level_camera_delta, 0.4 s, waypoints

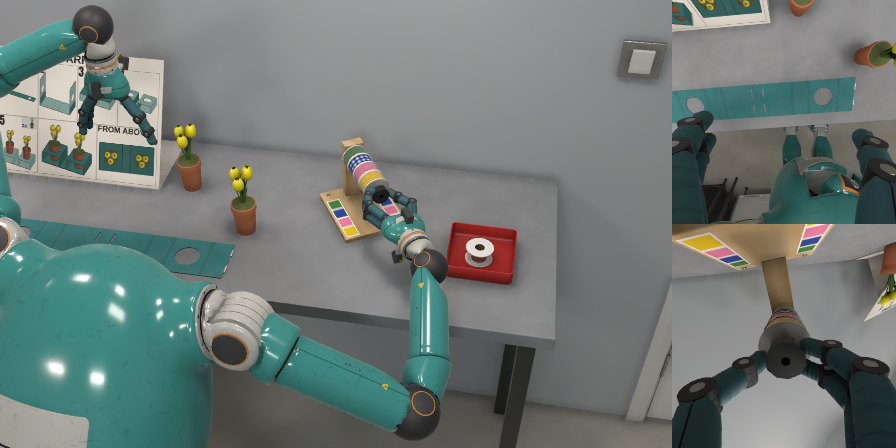R 71 1147 1381, -35 1 94, -93 -14 -34, 27, tips 0 -22 145, 12 23 146, -12 21 146. L -457 983 1398, 0 100 0, 95 0 -32, 126, tips 0 75 145, 12 -74 147, -12 -74 147. Base. Camera 1272, -1 66 75, 100 2 0

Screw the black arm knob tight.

R500501501467501589485t500522491i500481494m500484494 L500500500 B500500500
